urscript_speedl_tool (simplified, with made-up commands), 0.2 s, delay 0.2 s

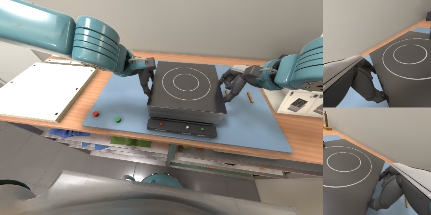R 206 281 261, -28 96 4, 17 1 99, 38, tips 8 12 123, 12 88 125, 7 44 73. L -36 281 293, 28 96 -4, -10 -1 -99, 39, tips 9 -11 124, 12 -86 125, 6 -44 73. Base. Camera 392, 0 82 57, 100 0 0

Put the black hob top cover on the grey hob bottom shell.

right: speedl(in_tool([0.009, -0.012, 0.013, -0.05, -0.08, -0.02]), a=5)
right: rq_move(154)
right: set_thumb([0.000, 0.000, 0.000])
right: set_index([0.000, 0.000, 0.000])
right: set_middle([0.000, 0.000, 0.000])
left: speedl(in_tool([-0.017, 0.010, 0.015, 0.04, 0.08, 0.06]), a=5)
left: rq_move(151)
left: set_thumb([0.000, 0.000, 0.000])
left: set_index([0.000, 0.000, 0.000])
left: set_middle([0.000, 0.000, 0.000])
set_base([0.000, 0.000, 0.00])
